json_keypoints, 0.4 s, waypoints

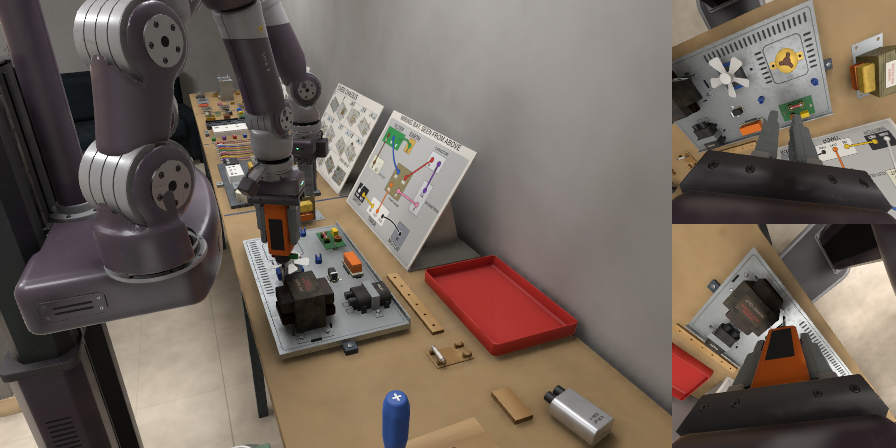R 258 0 154, 0 0 -100, -87 49 0, 46. L 363 186 161, 0 0 -100, 49 87 0, 19. Base. Camera 126 -780 568, 26 85 -45, 95 -31 -3
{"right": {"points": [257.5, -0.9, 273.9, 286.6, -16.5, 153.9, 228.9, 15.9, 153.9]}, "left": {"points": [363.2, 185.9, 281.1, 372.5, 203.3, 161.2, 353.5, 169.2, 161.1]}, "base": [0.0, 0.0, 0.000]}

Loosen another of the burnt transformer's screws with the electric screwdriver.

{"right": {"points": [257.2, -1.7, 270.8, 281.4, -15.5, 150.7, 232.2, 12.0, 150.9]}, "left": {"points": [364.2, 185.8, 280.7, 373.4, 203.3, 160.7, 354.4, 169.3, 160.7]}, "base": [0.2, 0.0, 0.000]}
